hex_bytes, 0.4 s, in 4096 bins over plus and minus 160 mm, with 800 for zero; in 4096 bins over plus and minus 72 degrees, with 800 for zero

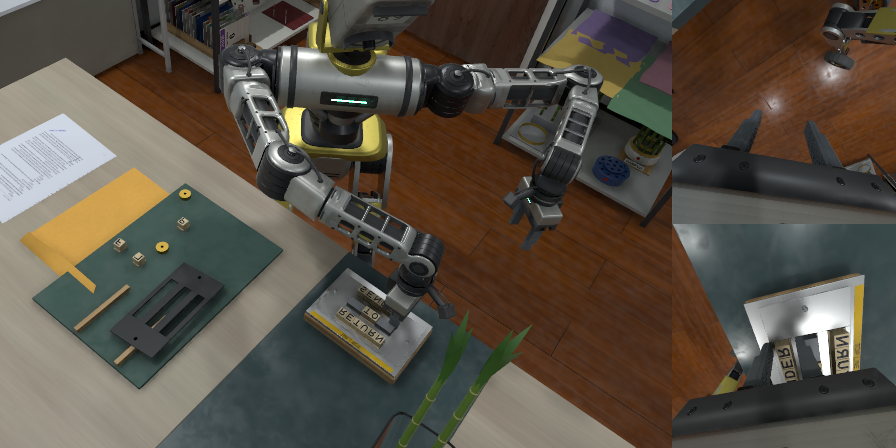R 259 1021 616, 0 100 0, -60 0 -80, 32. L 527 955 806, 0 100 0, -17 0 99, 60. Base. Camera 1075, 10 77 63, 99 -13 0

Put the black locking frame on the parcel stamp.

8037DB6AB800801796BE780080080080080080073F800800800
